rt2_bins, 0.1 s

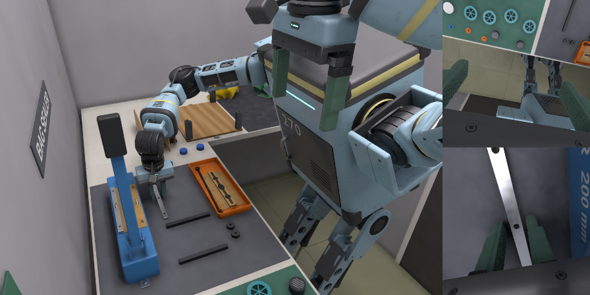R 490 -207 839, 0 -1 -100, 100 1 0, 25. L 335 289 1344, 0 0 -100, 0 -100 0, 110. Base. Camera 592 634 1529, -31 -79 -53, -93 37 -1

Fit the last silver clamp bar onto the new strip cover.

0 128 128 128 128 128 128 254 128 128 128 128 128 128 0 128 128 128
